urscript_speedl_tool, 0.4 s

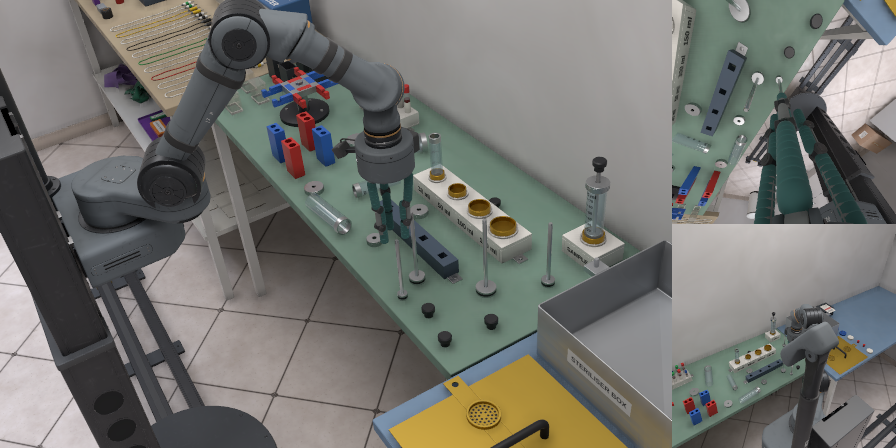R -14 896 1138, -1 100 0, 22 0 -97, 30. Base. Camera 1069, -8 60 79, 99 13 0

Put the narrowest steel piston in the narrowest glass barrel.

speedl(in_tool([0.011, 0.004, 0.048, 0.00, 0.00, 0.00]), a=5)
rq_move(195)
set_base([0.000, 0.000, 0.000])
